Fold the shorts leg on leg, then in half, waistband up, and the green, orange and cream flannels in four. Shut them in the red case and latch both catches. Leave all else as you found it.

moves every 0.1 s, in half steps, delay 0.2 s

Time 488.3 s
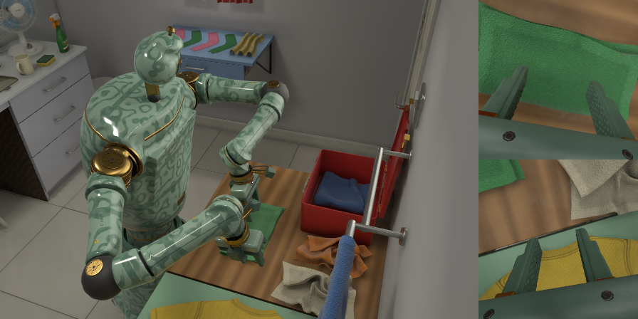C538 R501725429528595516589480460039e420690394 L503739489522597491464500407066e522676558

L499542496
L498550494500502500500
L496548495
L497542497
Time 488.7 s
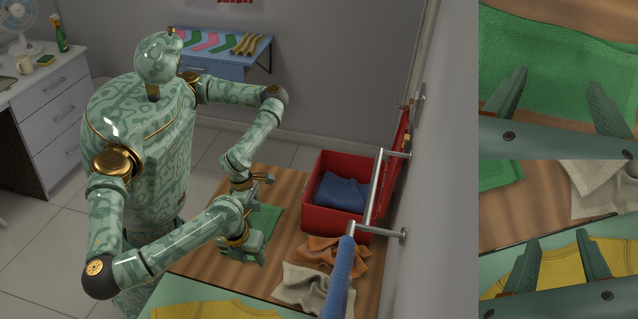C538 R501725429528595516589480460039e420690394 L502746488522597491463500407066e522679557

L497532499
L500520500
L500512500
L498508501500502500500
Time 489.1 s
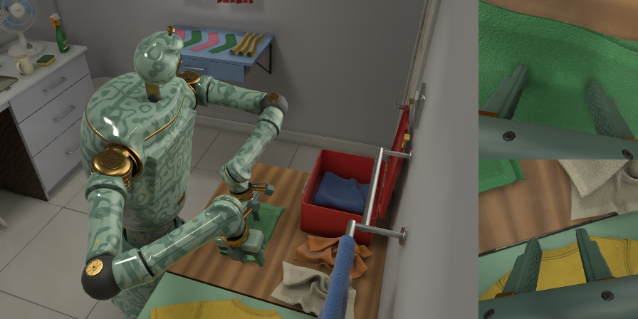C538 R501725429528595516589480460039e420690394 L502755487522597491463500407066e521685556

hold
hold
L500504500500500500495
hold
L499502503500500500497
